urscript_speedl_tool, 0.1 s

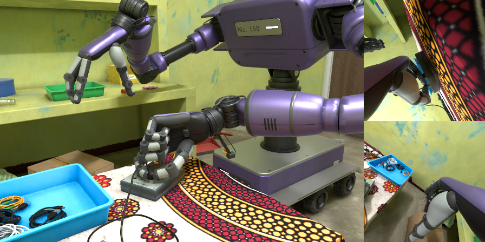R -283 170 1019, 0 100 0, -83 0 -55, 168, tips 26 -18 216, 37 182 218, 7 183 219, -22 184 213, -49 181 180. L -93 337 693, -36 29 -89, 92 -7 -39, 0, tips 28 -64 196, 32 -97 198, 12 -79 109, -18 -75 98, -39 -73 89. Camera 393, -1 26 96, 100 2 0

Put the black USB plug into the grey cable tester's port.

speedl(in_tool([0.000, 0.000, 0.000, 0.00, 0.00, 0.00]), a=5) # right
rq_move(0) # right
set_thumb([0.000, 0.000, 0.000]) # right
set_index([0.000, 0.000, 0.000]) # right
set_middle([0.000, 0.000, 0.000]) # right
set_ring([0.000, 0.000, 0.000]) # right
set_little([0.000, 0.000, 0.000]) # right
speedl(in_tool([0.007, 0.009, -0.009, 0.40, 0.23, -0.25]), a=5) # left
rq_move(255) # left
set_thumb([0.000, 0.000, 0.000]) # left
set_index([0.000, 0.000, 0.000]) # left
set_middle([0.000, 0.000, 0.000]) # left
set_ring([0.000, 0.000, 0.000]) # left
set_little([0.000, 0.000, 0.000]) # left
